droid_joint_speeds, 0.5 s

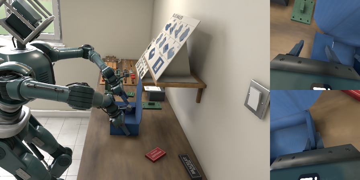R joints 96 30 -120 102 -126 59 -85, 537 -131 821, 51 -4 -86, -9 -100 -1, 9. L joints 89 37 -100 103 -127 64 -106, 559 120 885, 56 -7 -82, -8 -100 3, 74. Torso joints 347. Base. Camera 390 -1093 1487, 16 90 -40, 99 -15 7

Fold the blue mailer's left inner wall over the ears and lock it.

[0.00, 0.00, 0.00, 0.00, 0.00, 0.00, 0.00, 0.92, -0.21, 0.26, 0.13, 0.00, 0.13, -0.57, -0.03, 0.33, 0.000, 0.000, 0.000, 0.000]
